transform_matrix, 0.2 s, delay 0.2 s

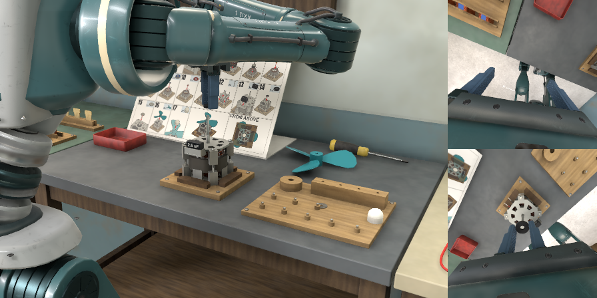R 381 -193 185, 0 0 -100, -73 -68 0, 27. L 320 200 244, 0 0 -100, 0 -100 0, 110. Base. Camera -601 -594 435, 89 33 -32, 35 -93 1
right matrix: 0.683 -0.731 -0.001 0.381 -0.731 -0.683 -0.004 -0.193 0.002 0.003 -1.000 0.185; gripper: 0.027
left matrix: 1.000 0.000 0.000 0.320 0.000 -1.000 0.000 0.200 0.000 0.000 -1.000 0.244; gripper: 0.110
base: 0.000 0.000 0.000

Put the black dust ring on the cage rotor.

right matrix: 0.683 -0.731 -0.001 0.379 -0.731 -0.683 -0.003 -0.189 0.002 0.003 -1.000 0.165; gripper: 0.023
